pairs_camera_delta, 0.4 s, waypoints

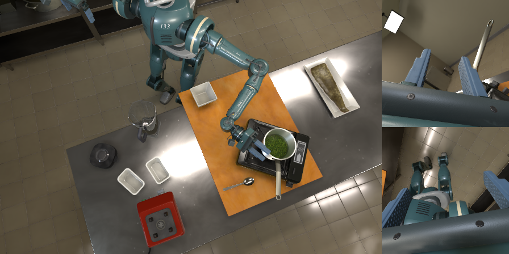R -459 -472 1008, 0 28 96, -86 -49 14, 110. L 315 118 1038, 72 62 -31, -19 61 77, 44. Camera 1343, 1 -28 -96

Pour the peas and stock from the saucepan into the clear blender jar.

R: position x=+0 y=+0 z=+0 | L: position x=+15 y=+42 z=+49 rotation rx=+5.4 ry=+2.2 rz=-5.9
